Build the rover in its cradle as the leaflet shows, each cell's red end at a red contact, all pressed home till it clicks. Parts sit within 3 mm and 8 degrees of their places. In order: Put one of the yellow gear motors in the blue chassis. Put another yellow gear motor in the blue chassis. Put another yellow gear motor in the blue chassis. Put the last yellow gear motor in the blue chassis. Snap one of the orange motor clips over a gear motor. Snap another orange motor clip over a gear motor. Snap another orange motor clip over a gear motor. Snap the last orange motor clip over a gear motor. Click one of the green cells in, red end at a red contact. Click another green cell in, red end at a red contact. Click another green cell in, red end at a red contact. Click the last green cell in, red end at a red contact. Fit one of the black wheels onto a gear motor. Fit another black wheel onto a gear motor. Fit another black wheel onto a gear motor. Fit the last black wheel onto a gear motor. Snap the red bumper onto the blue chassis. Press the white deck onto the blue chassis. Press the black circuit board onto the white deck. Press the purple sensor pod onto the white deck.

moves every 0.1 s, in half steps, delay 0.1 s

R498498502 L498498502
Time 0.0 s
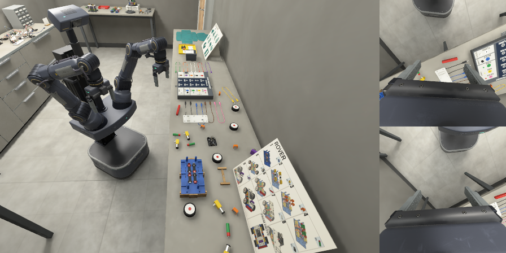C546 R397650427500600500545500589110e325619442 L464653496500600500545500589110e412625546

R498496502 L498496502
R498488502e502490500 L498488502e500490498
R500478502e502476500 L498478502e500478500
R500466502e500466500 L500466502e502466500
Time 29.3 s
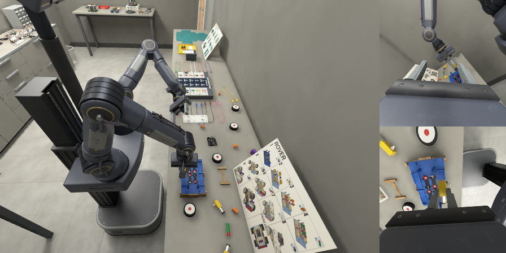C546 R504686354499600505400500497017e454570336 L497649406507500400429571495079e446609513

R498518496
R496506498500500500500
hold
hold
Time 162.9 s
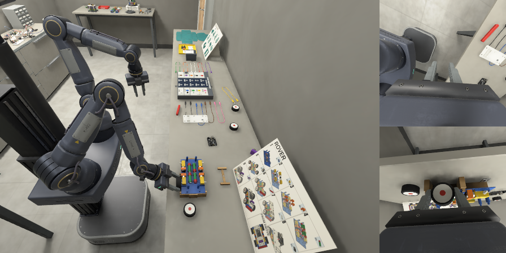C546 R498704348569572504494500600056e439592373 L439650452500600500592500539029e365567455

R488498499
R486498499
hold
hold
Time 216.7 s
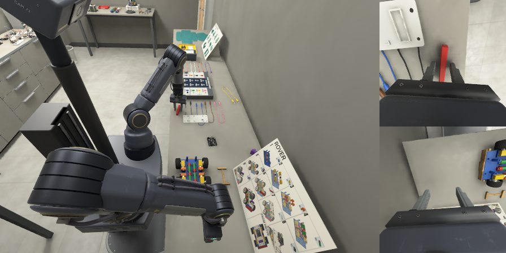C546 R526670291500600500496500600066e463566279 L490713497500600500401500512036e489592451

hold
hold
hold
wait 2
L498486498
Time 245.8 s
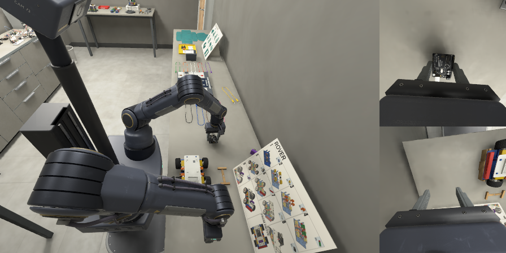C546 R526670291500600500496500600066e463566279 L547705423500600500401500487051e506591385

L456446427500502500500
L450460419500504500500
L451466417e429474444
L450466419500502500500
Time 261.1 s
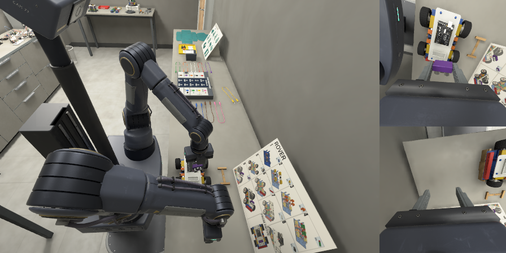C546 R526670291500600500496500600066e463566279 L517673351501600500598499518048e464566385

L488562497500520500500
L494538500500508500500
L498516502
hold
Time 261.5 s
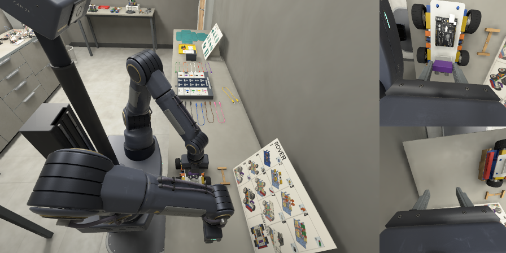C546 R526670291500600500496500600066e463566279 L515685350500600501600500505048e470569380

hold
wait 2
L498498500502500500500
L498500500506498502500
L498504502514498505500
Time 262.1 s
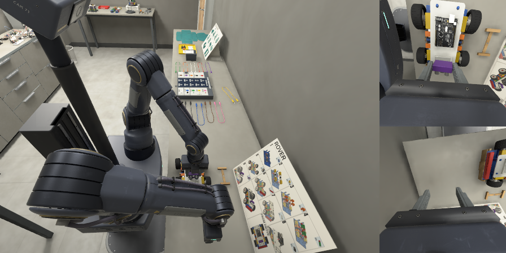C546 R526670291500600500496500600066e463566279 L515685350500600501600500505048e470570379

L498506502520498507500
L496508500522496509500
L496510500520496509500e507524452
L498512502514498505500
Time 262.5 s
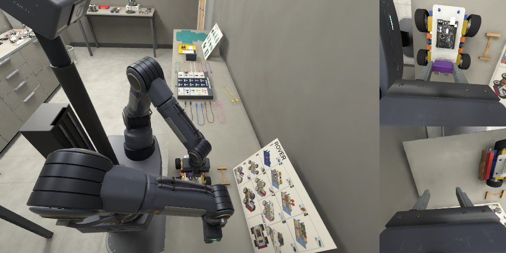C546 R526670291500600500496500600066e463566279 L515687350495599514600504508048e471573371

L498512502508500502500
L498512502
L498514502
L502510502500500498500
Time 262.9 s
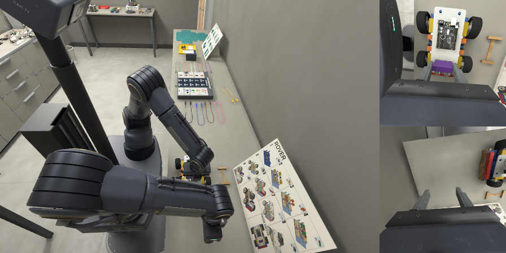C546 R526670291500600500496500600066e463566279 L515689350492597521599507509048e472576366

L504504500500500496500
L502500498498500492500
L500502494495500490500
L498504496484500491500
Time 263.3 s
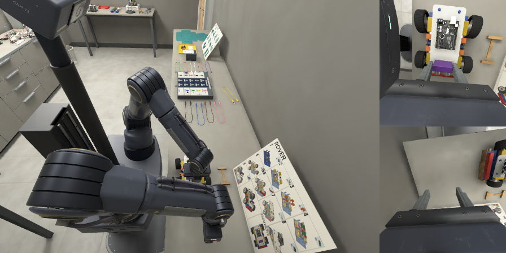C546 R526670291500600500496500600066e463566279 L516691350494598521600504509048e472577365

L496508500478500495500
L496514504480500499500
L496522504490500499500
L496526502
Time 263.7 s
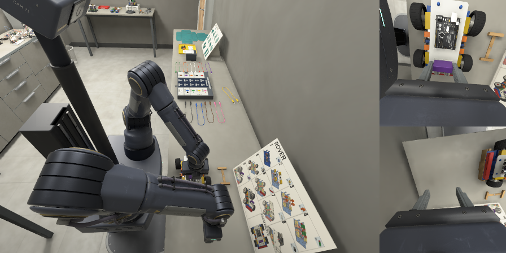C546 R526670291500600500496500600066e463566279 L516692350498600509600501508047e473574371

L496530502
L494530502500500500500
hold
L494530502
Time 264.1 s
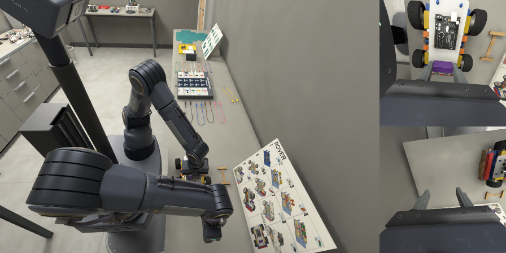C546 R526670291500600500496500600066e463566279 L516692350499600507600500508047e473574371

hold
L494528502
L494518502
L494508502
L494502502
L494500502500500502510
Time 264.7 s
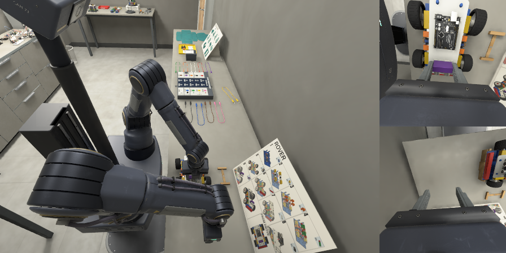C546 R526670291500600500496500600066e463566279 L516692350499600507600500508046e473574372

L494500502500500502509
hold
hold
hold
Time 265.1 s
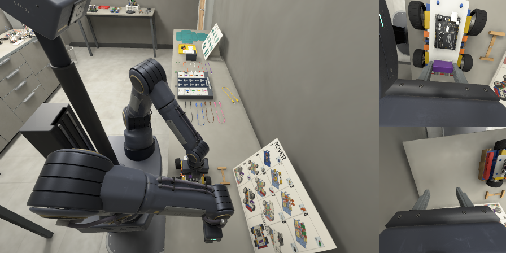C546 R526670291500600500496500600066e463566279 L515692350498600507600501508055e473574372

hold
L500498502
L500490502
L498476502
L496456502
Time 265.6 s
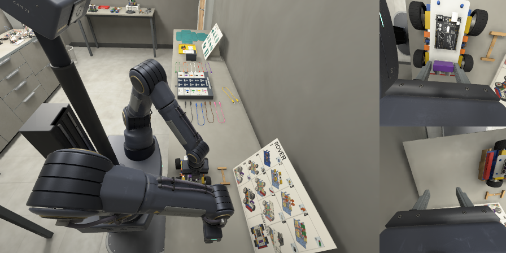C546 R526670291500600500496500600066e463566279 L515692350498600507600501508055e473573372

L496438506500500500503e466478526
L487430521
L476428539500500500504
L467432556
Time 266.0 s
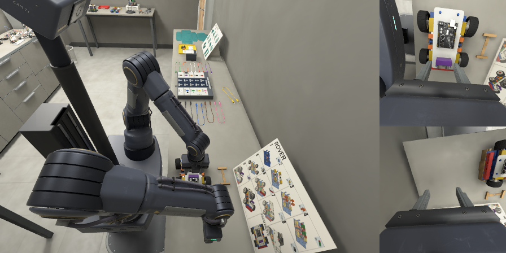C546 R526670291500600500496500600066e463566279 L514680351498600507600501508055e466569378

L462442564
L465450562
L469460552
L478472539
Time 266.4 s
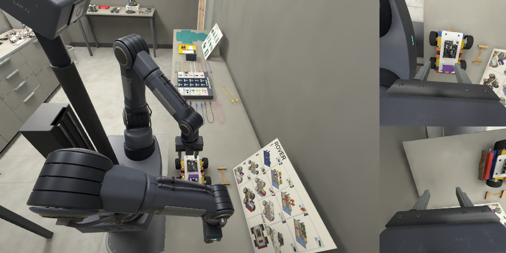C546 R526670291500600500496500600066e463566279 L507667364498600507600501508059e456563396

L485482523
L491492512
hold
hold
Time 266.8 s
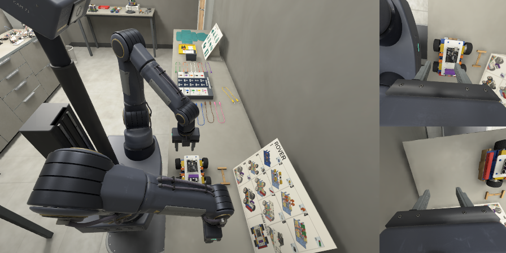C546 R526670291500600500496500600066e463566279 L504663369498600507600501508059e452562404

hold
L502502492
L509506482500500500477
L520512465496500498500
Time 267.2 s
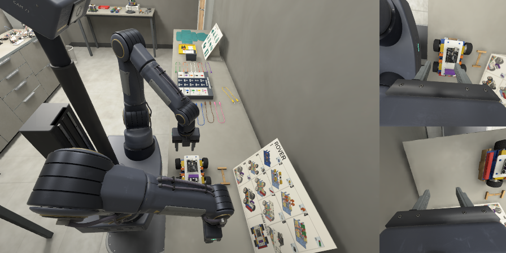C546 R526670291500600500496500600066e463566279 L504663369498600507600501508059e452562403

L529518448494502498465e525506443
L538526434492502498500e534512430
L540534428492502498500
L531546446492502498500
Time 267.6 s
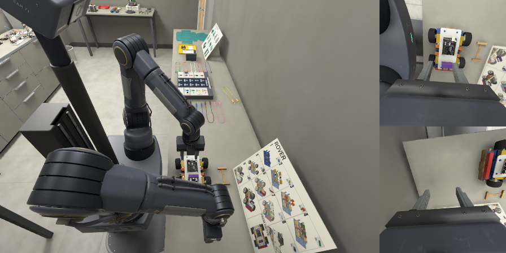C546 R526670291500600500496500600066e463566279 L509666360499600505600501507050e458563392

L518554469494502498500
L507546486
L500528496
L498512502
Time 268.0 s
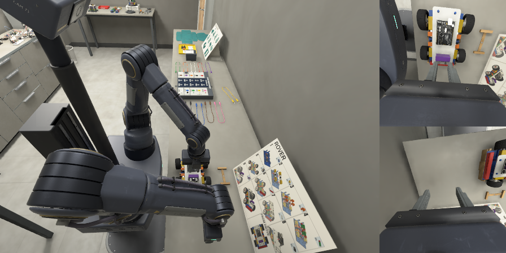C546 R526670291500600500496500600066e463566279 L516677350500600501600500506024e466567382

hold
hold
hold
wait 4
L498506502
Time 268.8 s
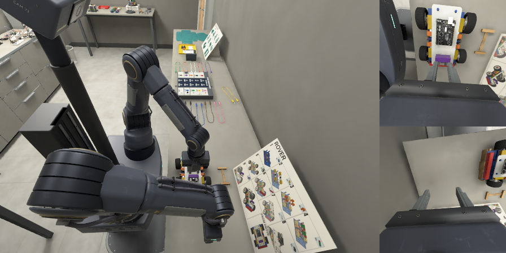C546 R526670291500600500496500600066e463566279 L516679350500600500600500506024e466568382

L498512502
L498524502
L498530502
L498526500
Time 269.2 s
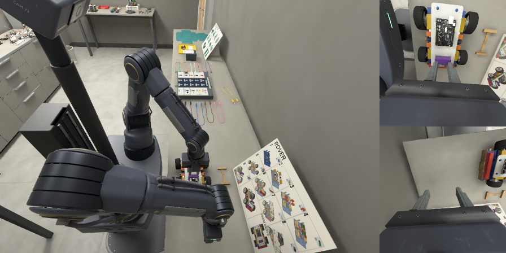C546 R526670291500600500496500600066e463566279 L516682350500600501600500506024e468569380

L498520500498500500500
L498520502
L498522504
L498522502
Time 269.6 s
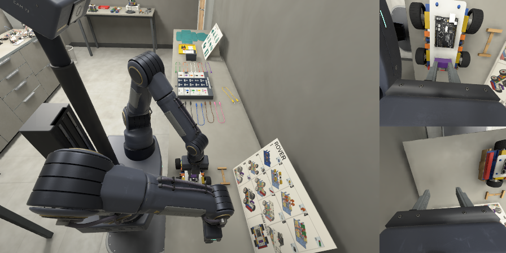C546 R526670291500600500496500600066e463566279 L516687350500600500600500506025e471570378

L498528502
L498528502
hold
hold
hold
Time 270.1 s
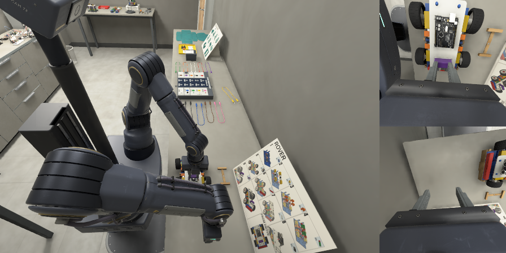C546 R526670291500600500496500600066e463566279 L516687350500600500600500506025e472570378

L498516502e501506486
L498500502
L498472502
L496440504500500500518
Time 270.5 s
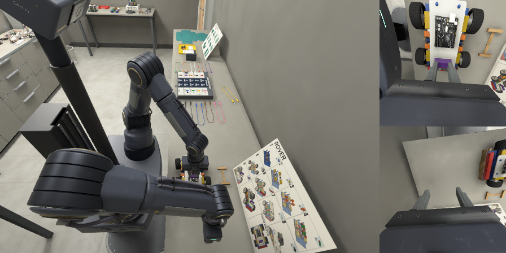C546 R526670291500600500496500600066e463566279 L516687350500600500600500506025e471571377

L491414514
L485406525500500500535
L471418548
L462430566
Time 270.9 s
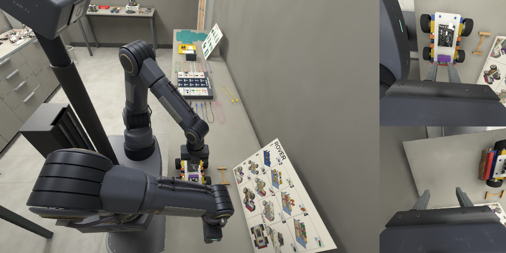C546 R526670291500600500496500600066e463566279 L514670354500600500600500506033e463565387

L458442570
L463452562
L471466546
L482478529
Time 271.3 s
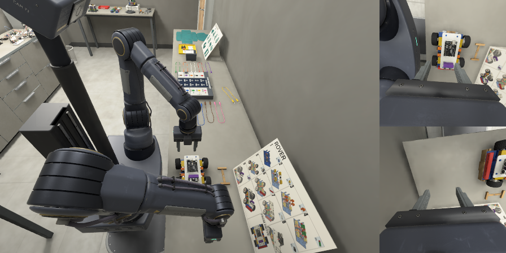C546 R526670291500600500496500600066e463566279 L506658367500600499600500506059e452562407

L491488514
hold
hold
hold
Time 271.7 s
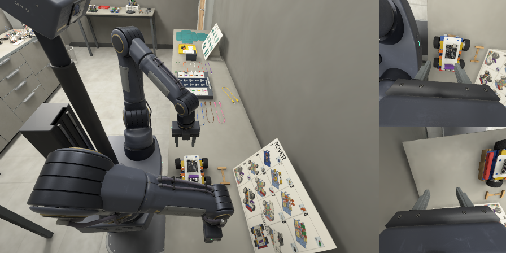C546 R526670291500600500496500600066e463566279 L504656370500600500600500506059e449562413

hold
hold
hold
hold
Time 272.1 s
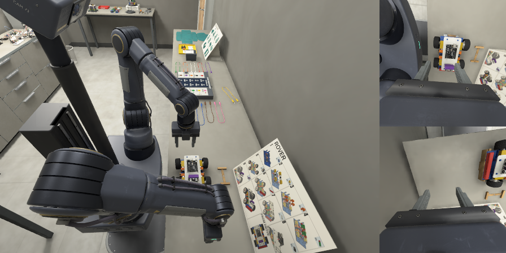C546 R526670291500600500496500600066e463566279 L504656370500600500600500506059e449562413

hold
hold
hold
hold
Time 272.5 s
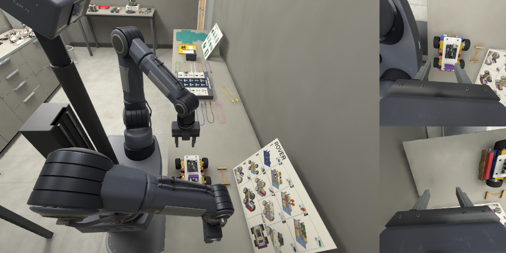C546 R526670291500600500496500600066e463566279 L504656370500600500600500506059e449562413

done
